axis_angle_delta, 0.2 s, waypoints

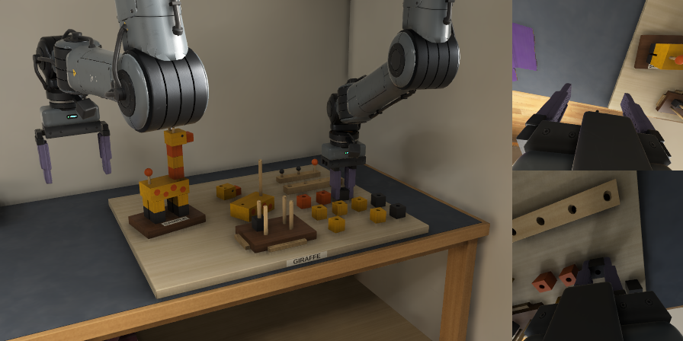R 339 -304 35, 0 0 -100, -16 -99 0, 25. L 320 300 200, 0 0 -100, 0 -100 0, 94. Base. Camera -684 421 522, 85 -41 -33, -44 -90 -2

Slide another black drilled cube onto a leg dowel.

right position: 0.0 0.0 1.0; gripper: 1.5
left position: 0.0 0.0 0.0
base: 0.0 0.0 0.1
